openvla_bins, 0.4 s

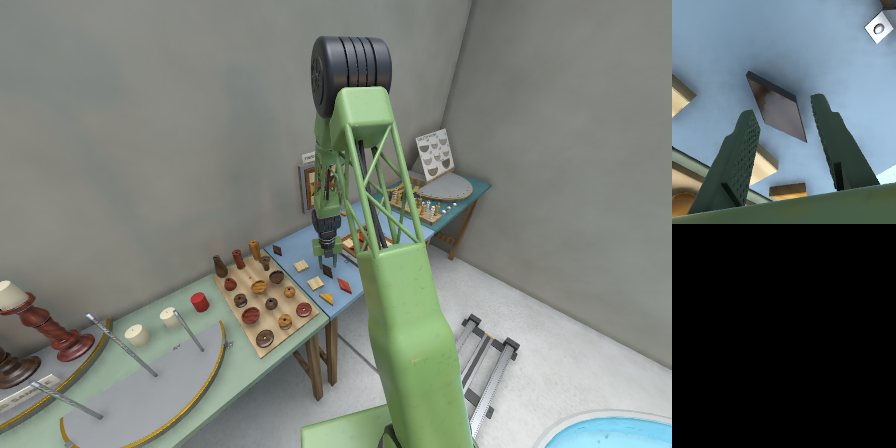R -34 178 940, 1 81 59, 99 -11 14, 47. Base. Head -12 36. Camera 721, 0 -81 -58

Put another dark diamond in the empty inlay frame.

125 131 128 127 127 126 114 128 128 128 128 128
